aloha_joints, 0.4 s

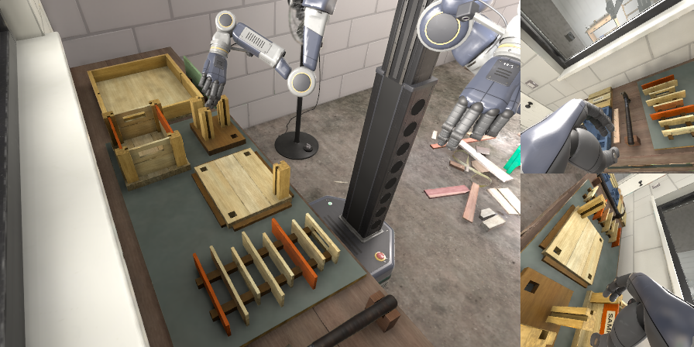R joints -22 26 63 105 23 -107 -113, 468 -270 981, 45 -15 -88, 30 95 0, 59, tips 15 10 124, 24 83 125, 7 84 125, -10 40 66, -21 39 59. L joints -64 -63 139 130 85 -103 20, 266 415 1194, 11 -5 -99, -93 -35 -8, 24, tips 15 -27 124, 24 -66 125, 7 -66 125, -10 -40 66, -22 -39 60. Torso joints 678. Base. Camera 783 668 1550, -34 -65 -68, -88 48 -1
[-1.119, -1.106, 2.429, 2.276, 1.479, -1.803, 0.356, 0.25, 0.015, -0.027, 0.124, 0.024, -0.066, 0.125, 0.007, -0.066, 0.125, -0.010, -0.040, 0.066, -0.022, -0.039, 0.060, -0.389, 0.454, 1.100, 1.840, 0.395, -1.874, -1.976, 0.61, 0.015, 0.010, 0.124, 0.024, 0.083, 0.125, 0.007, 0.084, 0.125, -0.010, 0.040, 0.066, -0.021, 0.039, 0.059, 0.678, 0.000, 0.000, 0.000]

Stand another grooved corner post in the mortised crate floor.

[-1.119, -1.110, 2.433, 2.277, 1.484, -1.805, 0.359, 0.25, 0.015, -0.028, 0.124, 0.024, -0.066, 0.125, 0.007, -0.067, 0.125, -0.011, -0.040, 0.066, -0.021, -0.039, 0.059, 0.076, 0.525, 0.756, 1.614, 0.493, -2.009, -2.154, 0.61, 0.015, 0.009, 0.124, 0.024, 0.083, 0.125, 0.007, 0.083, 0.125, -0.010, 0.040, 0.066, -0.021, 0.039, 0.059, 0.677, 0.000, 0.000, 0.000]
